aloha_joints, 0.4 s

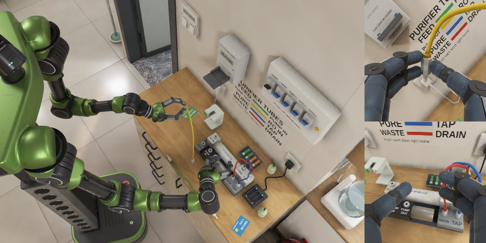R joints 17 19 84 73 -102 26, 674 -185 1134, 71 56 -42, 62 -78 0, 35, tips 0 -26 145, 12 26 146, -12 25 146. L joints -20 -16 126 4 -51 43, 559 98 1188, 100 7 -2, 3 -63 -77, 8, tips 0 14 144, 12 -12 146, -12 -11 146. Torso joints 792. Base. Camera 397 -701 2511, 9 48 -87, 98 -22 -1
[-0.356, -0.274, 2.204, 0.075, -0.899, 0.750, 0.06, 0.000, 0.014, 0.144, 0.012, -0.012, 0.146, -0.012, -0.011, 0.146, 0.295, 0.328, 1.461, 1.276, -1.773, 0.454, 0.27, 0.000, -0.026, 0.145, 0.012, 0.026, 0.146, -0.012, 0.025, 0.146, 0.792, 0.000, 0.000, 0.000]

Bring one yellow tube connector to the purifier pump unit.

[-0.107, -0.279, 2.223, 0.507, -0.890, 0.433, 0.00, 0.000, -0.007, 0.134, 0.012, 0.009, 0.136, -0.012, 0.009, 0.136, 0.288, 0.290, 1.470, 1.283, -1.783, 0.404, 0.27, 0.000, -0.027, 0.145, 0.012, 0.025, 0.146, -0.012, 0.026, 0.146, 0.792, 0.000, 0.000, 0.000]
